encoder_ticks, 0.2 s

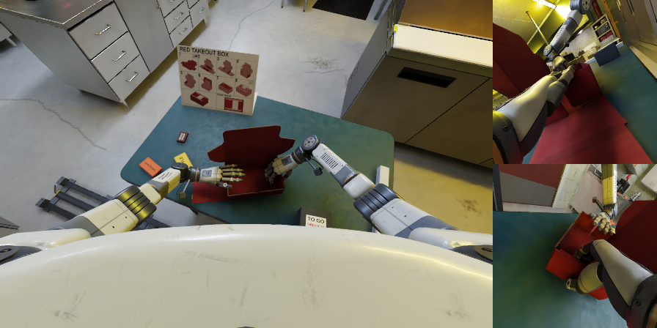R joints 29 22 -44 53 86 -76 -97, 445 -140 785, -17 12 -98, -19 97 15, 38, tips 15 24 124, 21 73 125, 4 79 125, -12 81 121, -27 75 109. L joints 28 15 -50 26 129 -76 -126, 425 83 761, -10 -61 -78, -7 79 -61, 28, tips 55 -104 74, 26 -141 100, 4 -153 102, -18 -145 97, -41 -127 78. Torso joints 870. Base. Head 0 62. Camera 112 0 1563, 47 0 -88, 0 -100 0
2374,2298,1552,2651,3032,1184,944,38,15,24,124,21,73,125,4,79,125,-12,81,121,-27,75,109,2367,2221,1479,2349,3514,1187,616,28,55,-104,74,26,-141,100,4,-153,102,-18,-145,97,-41,-127,78,870,0,0,2048,2047,2753

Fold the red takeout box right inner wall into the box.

2378,2304,1526,2675,2997,1205,979,28,15,30,123,21,68,125,4,75,125,-12,80,121,-27,72,109,2372,2213,1477,2330,3514,1180,616,28,54,-104,75,27,-144,96,4,-153,102,-18,-145,97,-42,-128,75,870,0,0,2048,2047,2753
